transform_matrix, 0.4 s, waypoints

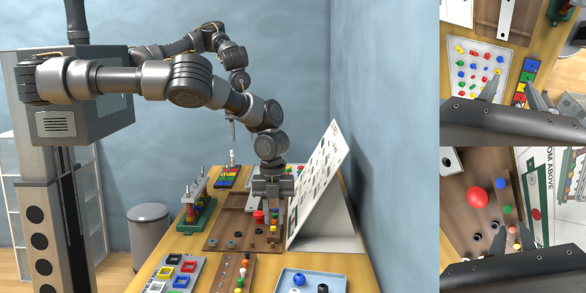R 625 -133 43, 0 0 -100, 100 0 0, 27. L 493 279 181, 1 0 -100, -100 0 -1, 54. Base. Camera 687 -1191 502, -18 96 -23, 98 17 -6
right matrix: 0.001 1.000 0.001 0.625 1.000 -0.001 0.005 -0.133 0.005 0.001 -1.000 0.043; gripper: 0.027
left matrix: -0.004 -1.000 0.006 0.493 -1.000 0.004 -0.001 0.279 0.001 -0.006 -1.000 0.181; gripper: 0.054
base: 0.000 0.000 0.000

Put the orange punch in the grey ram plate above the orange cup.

right gripper: 0.000
left matrix: -0.004 -1.000 0.006 0.493 -1.000 0.004 -0.001 0.278 0.001 -0.006 -1.000 0.181
